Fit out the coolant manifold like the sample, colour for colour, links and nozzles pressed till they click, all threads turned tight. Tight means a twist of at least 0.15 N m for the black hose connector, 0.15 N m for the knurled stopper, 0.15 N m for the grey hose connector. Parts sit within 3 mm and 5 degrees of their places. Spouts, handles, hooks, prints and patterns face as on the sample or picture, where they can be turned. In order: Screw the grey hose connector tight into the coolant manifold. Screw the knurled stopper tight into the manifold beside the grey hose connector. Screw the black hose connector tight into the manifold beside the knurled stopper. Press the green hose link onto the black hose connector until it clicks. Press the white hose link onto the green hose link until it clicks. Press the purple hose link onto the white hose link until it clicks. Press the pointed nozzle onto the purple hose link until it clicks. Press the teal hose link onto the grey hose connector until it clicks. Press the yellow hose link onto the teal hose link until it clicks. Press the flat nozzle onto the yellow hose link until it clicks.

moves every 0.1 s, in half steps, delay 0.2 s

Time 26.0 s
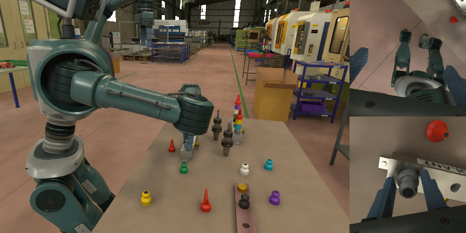C520 R516604454500600500464500593037e512546378 L471515507500600501531501405110e414474555

R500500500500404500494
R500500500500482500494
R502500498500564500494
R502500498498604500500
R502500498498614500494
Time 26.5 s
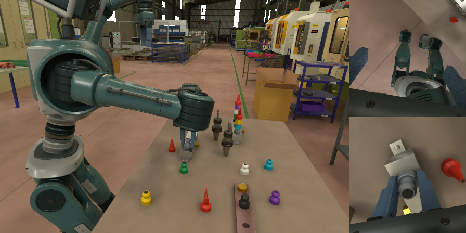C520 R515604454500600500409500542027e513544379 L471515507500600501531501405110e414474555

R502500498500616498500
R502500498498614498500e500502500
R502500498498614498500
R502500498498612498500
R502500498498612498500
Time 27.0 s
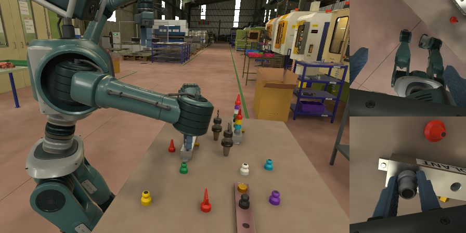C520 R515604454500600500487500599026e512546379 L471515507500600501531501405110e414474555

R502500498498612498500
R502500498498612498500
R502500498498610500500
R502500498496612500500
R502500498496612500500
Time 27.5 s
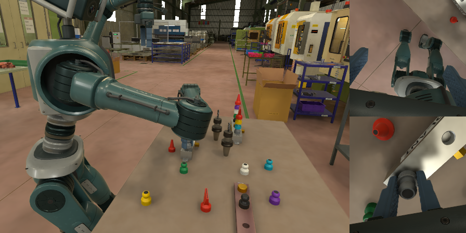C520 R516604454500600501580499561026e511550378 L471515507500600501531501405110e414474555

R502500498498612500500
R502500498498612500500
R502500498498610500500
R502500498498612500500
R502500498498612500500
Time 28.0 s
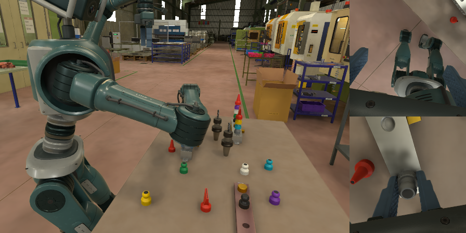C520 R516604454500600501592500462026e510554378 L471515507500600501531501405110e414474555

R502500498498612500500
R502500500498612500500
R502500500498612500500
R502500500498612500500
R502500500498612500500
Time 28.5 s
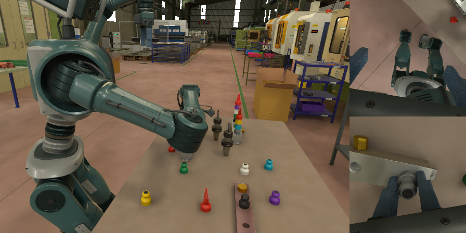C520 R516605454500600501514501401026e509558379 L471515507500600501531501405110e414474555

R502500500498612500500
R502500500498612500500
R502500500498612500500
R502500500498604500500
R502500500498564500500
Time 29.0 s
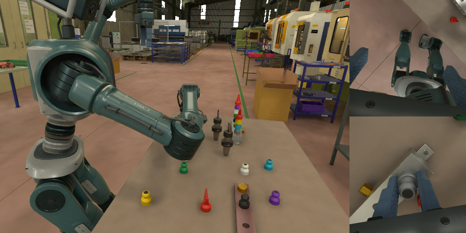C520 R516605454500600501421501438026e507563380 L471515507500600501531501405110e414474555

R502500500498524500500
hold
hold
R502500500500454502510
R502500500500406502500
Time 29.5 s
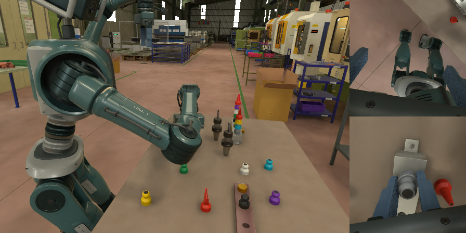C520 R516605454500600500401500484026e506566381 L471515507500600501531501405110e414474555

R500500500498388500500
R498500500500388500500
R498500500500388502500
R500500500500388502500
R502500500500390500500
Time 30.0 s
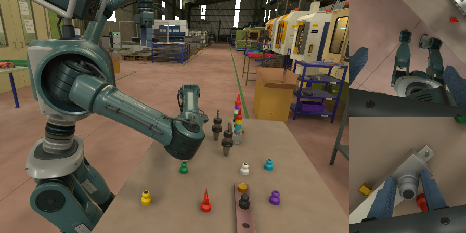C520 R516605454500600500439500421036e508562380 L471515507500600501531501405110e414474555

R500500500500388500500
R498500500500388502500
R500498500500388502500
R500500500500388502500
R500500500502388500500
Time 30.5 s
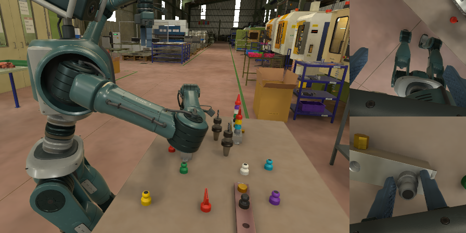C520 R516605454500600500537500407036e510557379 L471515507500600501531501405110e414474555

R502500500502388500500
R500500500500388502494
R500500500500390502500
R500500500500404500494
R500500500500482500500
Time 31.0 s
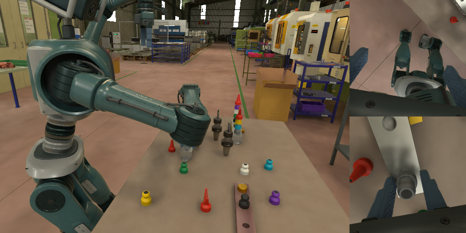C520 R516605454500600500599500486032e511553379 L471515507500600501531501405110e414474555

R502500498500564500494e498502496
R502500498500604498500
R502500498500612498494
R502500500500612498500
R502500500498612498500
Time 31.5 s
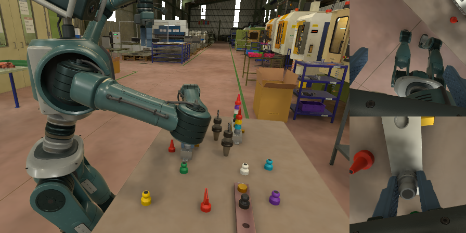C520 R516605454500600500598500482027e511552379 L471515507500600501531501405110e414474555

R502500500498612498500
R502500498498612498500
R502500498498612498500
R502500498498612498500
R502500500496612498500
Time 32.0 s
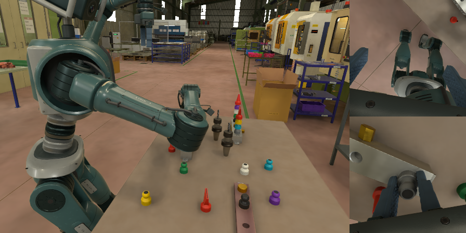C520 R516605454499600501534501406026e509557379 L471515507500600501531501405110e414474555

R502500500496612498500
R502500500496612498500
R502500500496612500500
R502500500498610500500e496514506
R502498500498602500500
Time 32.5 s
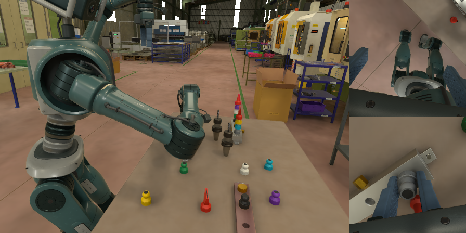C520 R516605454500600501436501423026e507562379 L471515507500600501531501405110e414474555

R502498500498566500500
hold
hold
hold
R502498500498454500510
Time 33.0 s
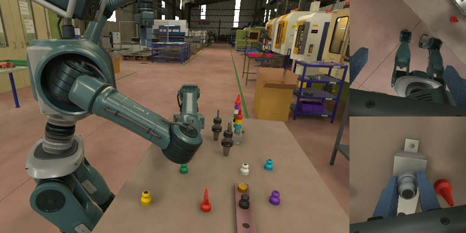C520 R516605454500600501401500484026e506566380 L471515507500600501531501405110e414474555

R502498500498408502500
R500500500498388502500
R498500500500388502500
R498500498500388500500
R500500500500386500500
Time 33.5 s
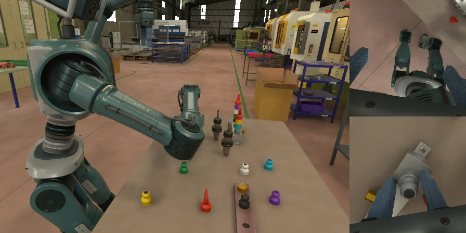C520 R516605454500600500424500435036e508562380 L471515507500600501531501405110e414474555

R500500500500386502500
R500500500500390502500
R502500500500390500500
R500500500500390500500
R500500500502388502500
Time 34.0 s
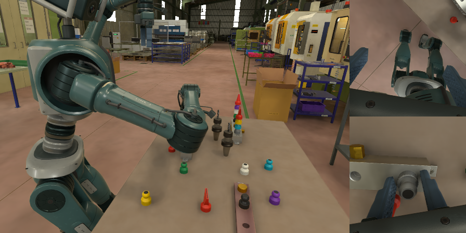C520 R516605454500600500518500402036e509557379 L471515507500600501531501405110e414474555

R500500500500388502494
R500500500500388500500
R500500500500402502500
R500500498500482502494
R500498500500564500500
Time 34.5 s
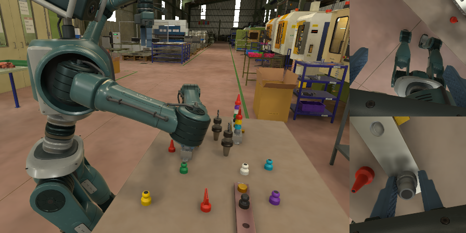C520 R516605454500600500594500466030e511553379 L471515507500600501531501405110e414474555

R502498500500604498494
R502498500500612498500
R502498500500612498494
R502498500498612498500
R502498500498612496500
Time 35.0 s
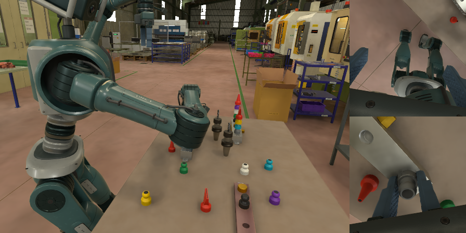C520 R515605454499600500569501428027e510555379 L471515507500600501531501405110e414474555

R502498500498612496500
R502498500498614498500
R502498498496612498500
R502498498496610498500e496510506
R502498498496610498500
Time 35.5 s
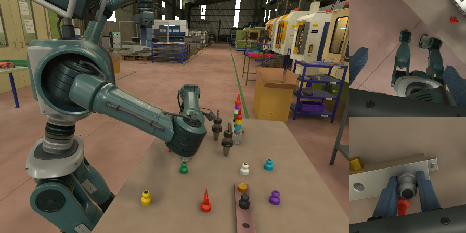C520 R515605454499600501472501404026e508560379 L471515507500600501531501405110e414474555

R502498498496612500500
R502498498496604500500
R502498498496566500500
hold
R502498498498504500500
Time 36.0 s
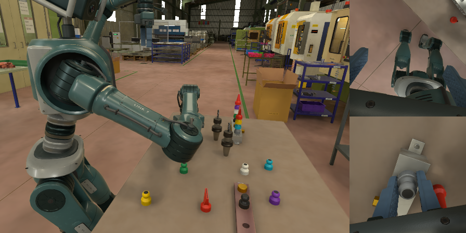C520 R516605454500600501404500473026e506565380 L471515507500600501531501405110e414474555

hold
R502498498498492500510
R502498498498452500500
R502498498498410502500
R498500500498392502500
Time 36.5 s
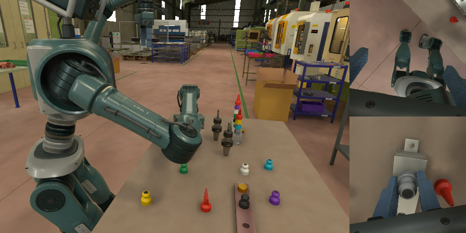C520 R516605454500600501402500482027e506566380 L471515507500600501531501405110e414474555

R498500500500388502500
R500500500500388502500
R500500500502388500500
R500500500502388500500
R500500500500388502500
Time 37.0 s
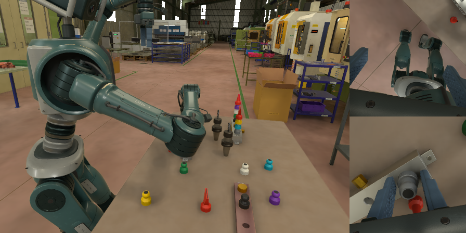C520 R516605454500600500457500410036e508560380 L471515507500600501531501405110e414474555

R500500500500390500500
R500500500500390500494
R500500500500388502500
R500500500500402502494
R500500500500482500494
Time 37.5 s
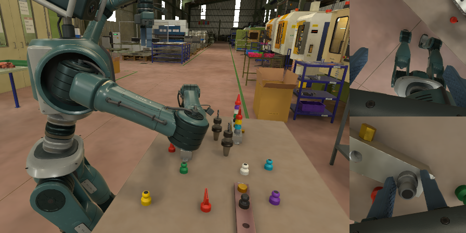C520 R516605454500600500556500417034e510555379 L471515507500600501531501405110e414474555

R502500498500564498494
R500500498500604498500
R500500498500612498494
R500500498500614498500
R500500498498614498500
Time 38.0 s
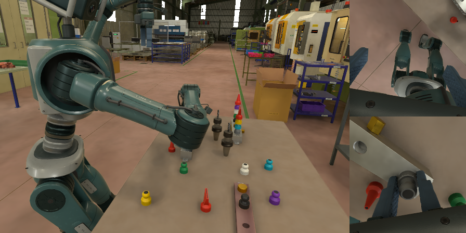C520 R516605454500600500554500416027e510556379 L471515507500600501531501405110e414474555

R502500500498616498500
R502500500498618500504e496514504
R502500500500618500500
R500500500500618498500
R500500500498616498500
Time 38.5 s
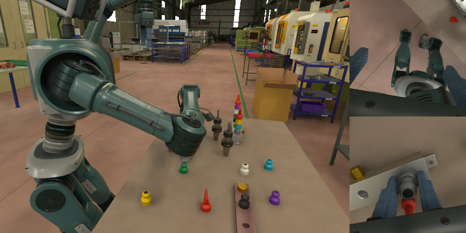C520 R516605454500600500456500410028e508560380 L471515507500600501531501405110e414474555

R500500500498610500500
R500502502500572500500
hold
hold
R502502500500504500504
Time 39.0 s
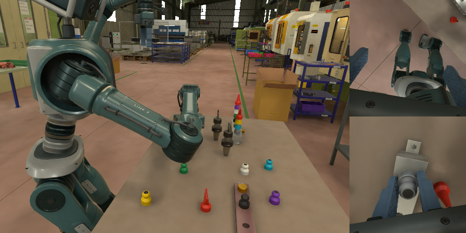C520 R516605454500600500402500480027e506565381 L471515507500600501531501405110e414474555

R502500500500504500523
hold
R500496500
R498484500500498500500
R500470498500490500500
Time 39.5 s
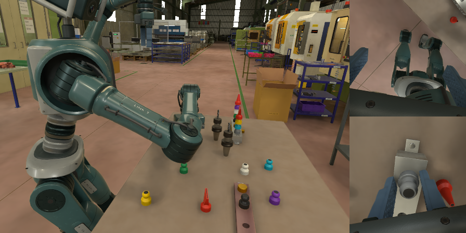C520 R516605454500600500401500484039e506565381 L471515507500600501531501405110e414474555

R508462488500464500500
R519460473500434500500e515450474
R533470453500414502500e509442450
R546480433500402502500e498452436
R550492423500398502500
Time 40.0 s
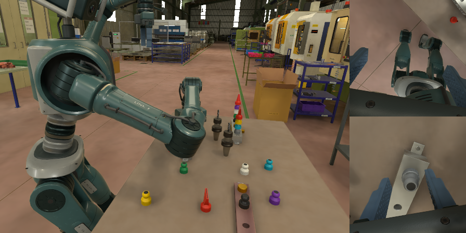C520 R518597451500600500409500458050e508559378 L471515507500600501531501405110e414474555

R552498421500396502500
R552502419500396500500
R554502419502396500500
R554502419500396502500
R552502421500396500500
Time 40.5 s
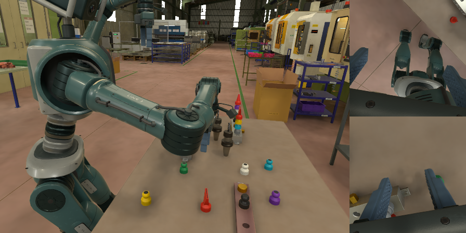C520 R531595431500600500480500402050e505550361 L471515507500600501531501405110e414474555

R552504421500394500500
R552502421500394500500
R552502421500396500500
R550502425500400500500
R538502441500418500500
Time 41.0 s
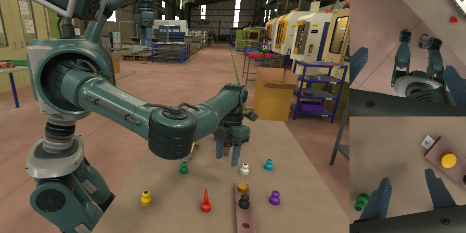C520 R546595410500600500570500428050e500545350 L471515507500600501531501405110e414474555

R525500461500442500500
R513500480500470500500
hold
hold
R500500502
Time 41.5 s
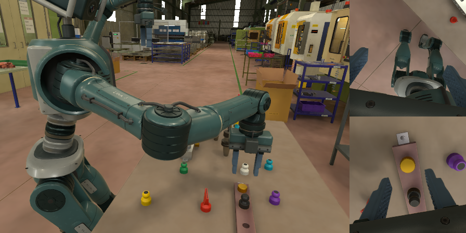C520 R554596396500600500599500484050e497544347 L471515507500600501531501405110e414474555

hold
hold
R500518500
R500538502
R498556502
R498560500
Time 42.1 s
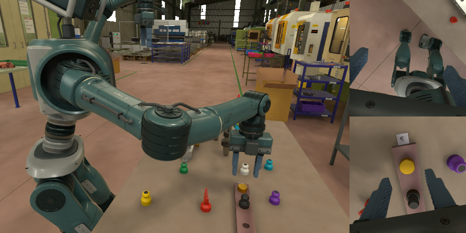C520 R555598396500600500599500485050e497544347 L471515507500600501531501405110e414474555

R500550500500498500500
R500532500500498500460
R500516500498500500460
R500502500500500500460
R500498500500500500462
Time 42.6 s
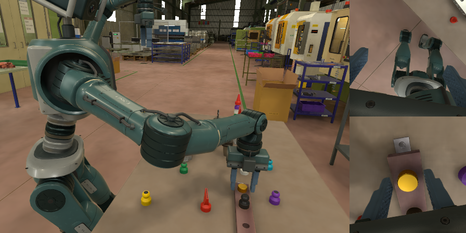C520 R554611397500600500599500485042e497549348 L471515507500600501531501405110e414474555

hold
hold
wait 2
R500484502
R498470504500494500500
R491460518500474500500
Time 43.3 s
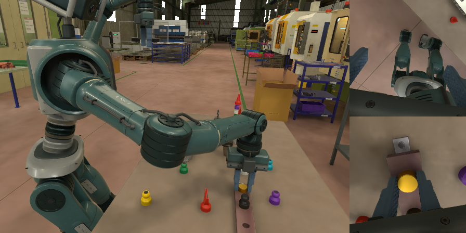C520 R555611396500600500599500485027e497549348 L471515507500600501531501405110e414474555

R483458536500450500500
R474460561500428502500
R466468579502412502500
R459474589502404502500
R457478591500404502500e527492539
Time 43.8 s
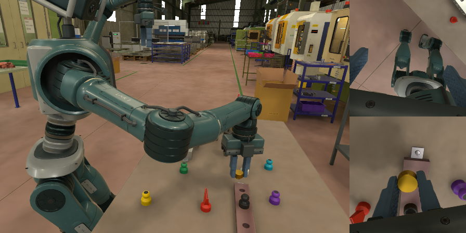C520 R551601404500600500598500519027e499546349 L471515507500600501531501405110e414474555

R459478591500404500500
R459480591500404502500
R459480591500404502500
R459480591502404502500
R459480591502404502500
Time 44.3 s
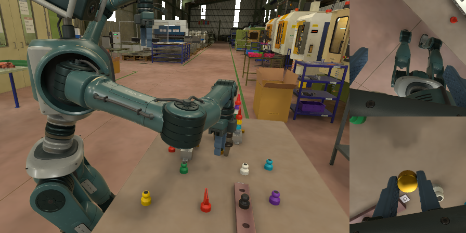C520 R540595428500600499545501589027e506545361 L471515507500600501531501405110e414474555

R459480589502406500500
R459482589502406500500
R459482591500404500500
R459490591500404500500
R462500583500408500500
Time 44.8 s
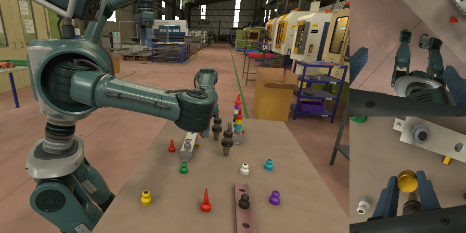C520 R529589453500600500458500591027e513543379 L471515507500600501531501405110e414474555

R470512563500428502500
R483518540500452500500
R491514518502474500500
R498504506
hold
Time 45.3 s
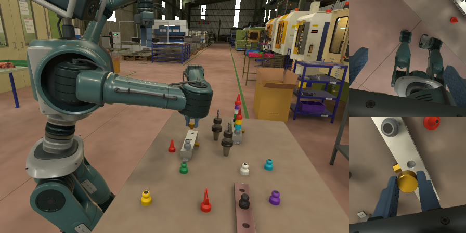C520 R520590472500600499408500540027e515542397 L471515507500600501531501405110e414474555

hold
R498520500500498500504
R496542498500494500500
R496550498500492500500
R498546498500492500500
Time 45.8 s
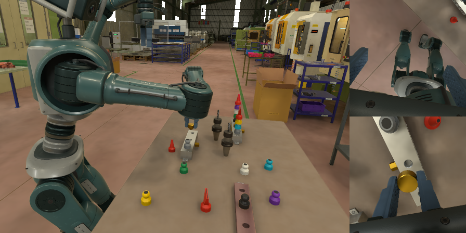C520 R519592473500600500407500536027e514544397 L471515507500600501531501405110e414474555

R500538500500494500500
R500528500500502500500
R500514500500542500500
R500506500500586500500
R500506500498608500500
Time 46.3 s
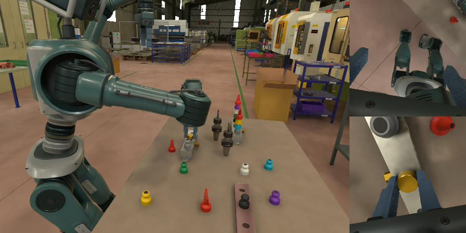C520 R519604473500600500405500532027e513549397 L471515507500600501531501405110e414474555

R498506500500612500500
R498506500500614500500
R498506500498612500500
R500506500500612500500
R500506500498614498500
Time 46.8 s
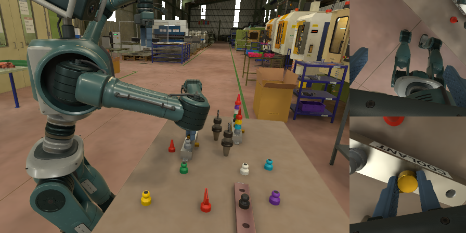C520 R519604473500600500468500595027e513551397 L471515507500600501531501405110e414474555

R500506500498614498500
R498506500500614500500e492524504
R498506500500614500500
R498506500500614498500
R498506500500614498500
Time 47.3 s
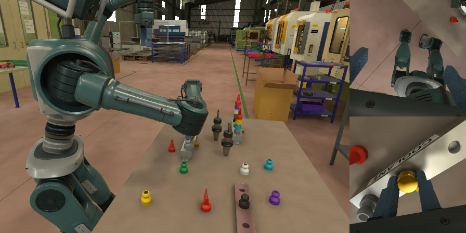C520 R519604472500600500565500576027e512556397 L471515507500600501531501405110e414474555

R498506500498614498500
R498506500498612498500
R498506500498614498500
R498506500498612498500e496512504
R498506500498612498500
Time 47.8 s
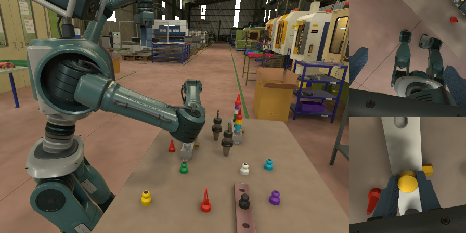C520 R519604472500600500598501481027e510560398 L471515507500600501531501405110e414474555

R498504500498612498500e500500502
R498502500498614498500e502494500
R498500500498614498500
R498500500498612498500e502496502
R498498500498612498500
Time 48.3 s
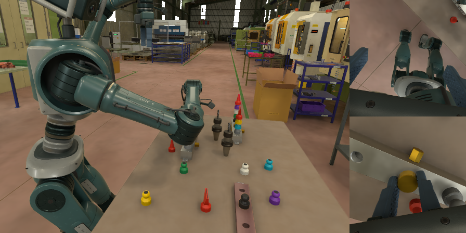C520 R519604472499600501533501406027e509562398 L471515507500600501531501405110e414474555

R498496500498612498500e502496504
R498494500498612500500e502494504
R498492500498612500500
R498492500498610500500
R498490500498604500500
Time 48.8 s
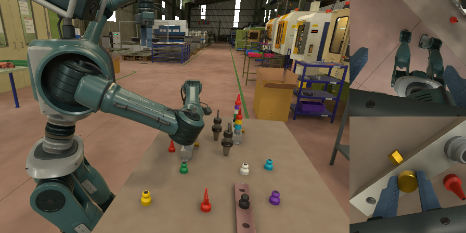C520 R519604472500600501435500424027e509562398 L471515507500600501531501405110e414474555

R498490500498566500500
R498490500498524500500
hold
hold
R498492500498452500510
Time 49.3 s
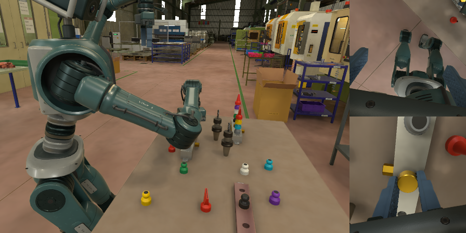C520 R519604472500600500401500485027e508565399 L471515507500600501531501405110e414474555

R500494500498406500500
R502496500500390502500
R502504498500388502500
R502504498500388502500
R502502498500388500500
